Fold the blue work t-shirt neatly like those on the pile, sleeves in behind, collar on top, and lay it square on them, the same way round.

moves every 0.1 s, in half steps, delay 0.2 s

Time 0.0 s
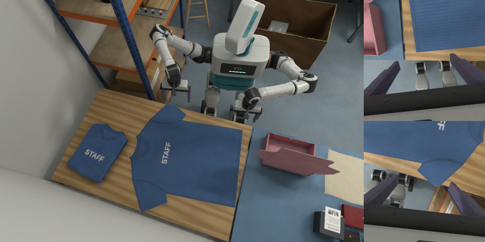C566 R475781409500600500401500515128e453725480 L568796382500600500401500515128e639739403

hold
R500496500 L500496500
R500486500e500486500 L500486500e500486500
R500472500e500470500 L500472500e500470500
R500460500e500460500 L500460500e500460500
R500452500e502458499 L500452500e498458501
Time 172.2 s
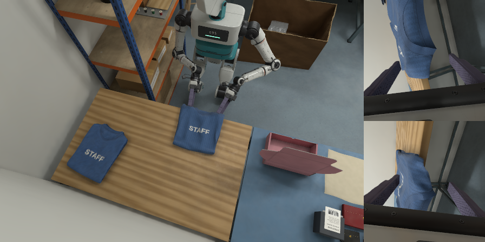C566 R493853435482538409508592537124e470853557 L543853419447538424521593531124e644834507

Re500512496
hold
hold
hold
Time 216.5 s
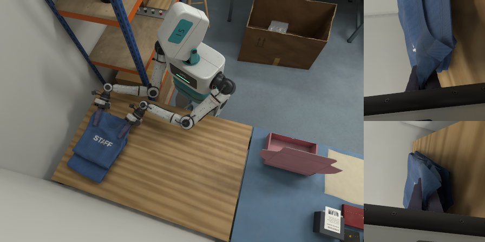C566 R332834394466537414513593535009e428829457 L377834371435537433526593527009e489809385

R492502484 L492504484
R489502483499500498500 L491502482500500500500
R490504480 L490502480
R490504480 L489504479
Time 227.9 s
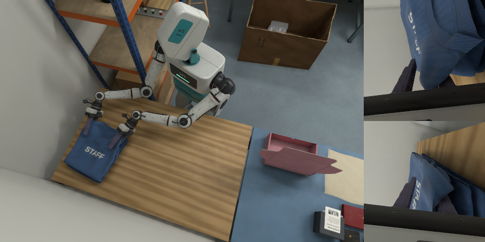C566 R323831376467538414514592536042e418819451 L368831353435538434526593527041e486801384

R519500549504500500500 L536502539505500497500
R521502553506500499500 L539500539504500495500
R522500555508500497500 L543500542505500492500
R522500555508502495500e516512507 L543500542506498494500e513508490
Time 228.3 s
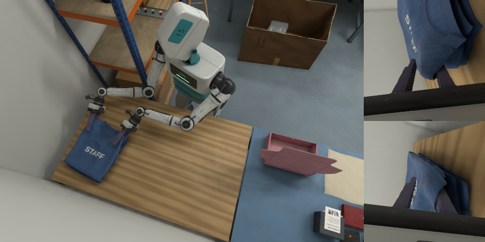C566 R327831385467541415515591538042e421823454 L375831359436541435529591530041e490805381

R521500553508506495500 L540500541506498494500
R519500549510510496500 L538500538507500493500
R517498546510514496500 L535500537507500493500
R515492540508516495500 L531492530506500494500
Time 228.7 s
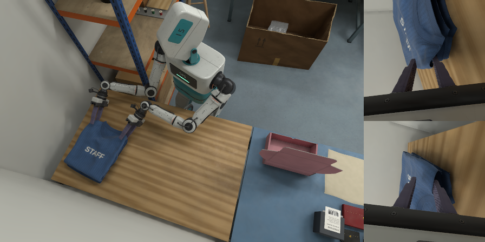C566 R331831395467546418517589542042e425826456 L383831368438546436532589533041e493807379

R514486534507516496500 L526484526505500492500
R511472526505518497500 L519472519506498494500
R506458517505518497500 L512458516504498495500
R504444510505518497500 L508446509502500496500
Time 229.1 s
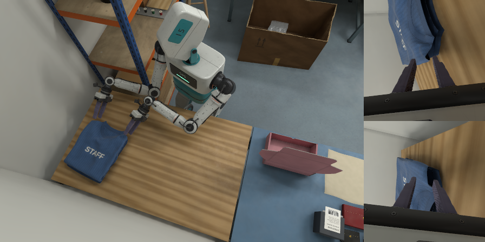C566 R335829406458553426526585546042e430829456 L391829376440553439537585537041e494809379

R503436505503516498500 L503436505503500498500
R501436502502516499500e480484491 L503436501
R498446501502514499500e477490500 L500446500
R498468501 L500468500
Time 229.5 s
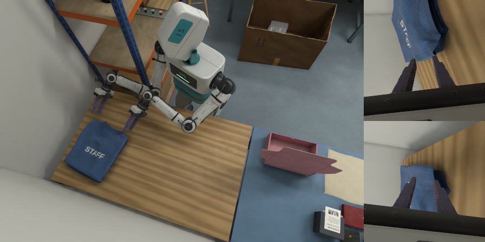C566 R336818409450556434534583544042e430825451 L393818378442556441539583540041e491804378

L500490500499500498500
hold
hold
R503486498500500500517 L502486499500500500518
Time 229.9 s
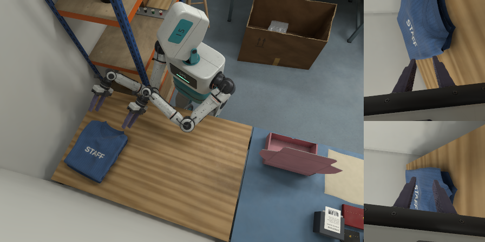C566 R336810409446557438537582543042e427824450 L393810378442556441540583540041e489801378

R505472497500500500540 L503472498500500500540
R507460496500500500540 L505460497501500502540
R508456495500500500540 L505456497500500500540
R510454494500500500540 L505454497500500500540
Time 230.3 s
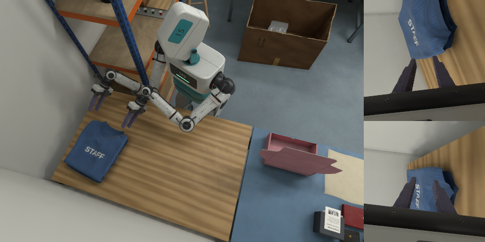C566 R337807409446556438537583543042e426822449 L394807378443556441540583540041e488799378

R510456496500500500540 L505454497500500500540
R507460496500500500540 L505460497500500500540
R505466497500500500540 L505468497500500500540
R503482498500500500540 L502482499500500500527
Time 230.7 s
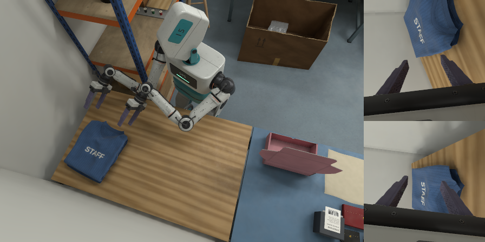C566 R339797408446557438537582543082e423817446 L395797377442556441540583540081e487794377

R500494500500500500524 L500494500
R500500500 L500500500
hold
hold
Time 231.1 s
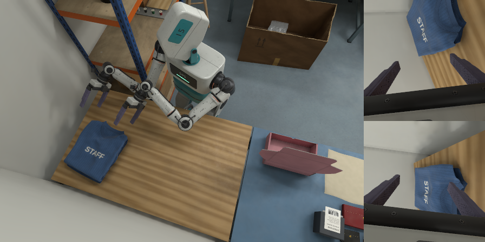C566 R340793407446557438537582543122e421815445 L395793377442557441540582540128e486792377

hold
hold
B496500503
B486500513
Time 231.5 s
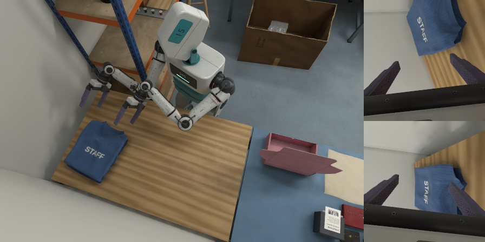C566 R340793407446557438537582543128e421815445 L395793377442557441540582540128e486792377

B472499526
R504496500498500501500 L504496502 B459499538
L504496502 B449498547
B444497553
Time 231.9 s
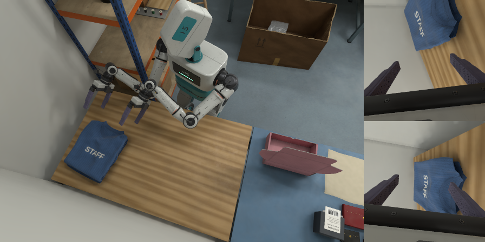C566 R348793404449557435535582545128e426815446 L406793377446557438538582543128e493792381

L502500499500498500500 B442497555
R500500500 B443497553
B449498548
L498500501 B458498539
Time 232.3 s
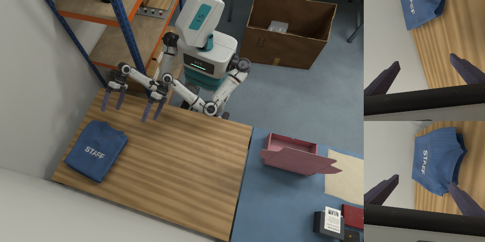C566 R376793400461556427527583549128e445815453 L437793382457557430530582548128e521792399

R497502499 B470499528
B485500515
R496502500 L496502500
hold
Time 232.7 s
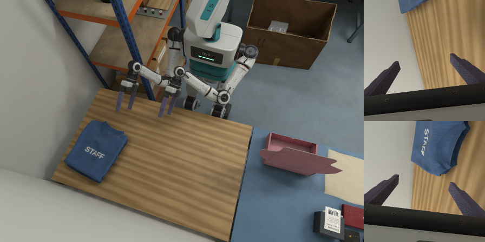C566 R394792400469556423521583552128e458815461 L457792389465556425524583551128e541792417

hold
hold
hold
hold
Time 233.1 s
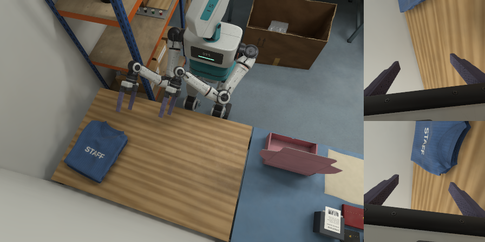C566 R394793399469556423521583552128e459815461 L456793389465557425524582551128e541792418

hold
hold
hold
hold
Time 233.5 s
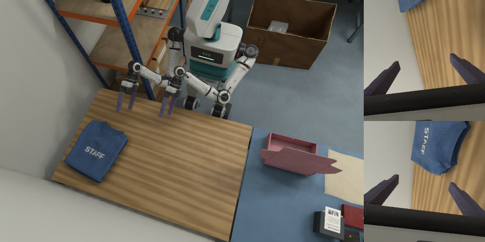C566 R394793399469556423521583552128e459815461 L456793389465557425524582551128e541792418

hold
hold
hold
hold
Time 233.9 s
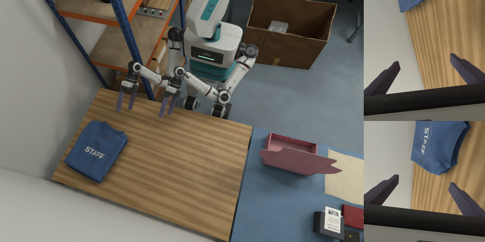C566 R394793399469556423521583552128e459815461 L456793389465557425524582551128e541792418

done
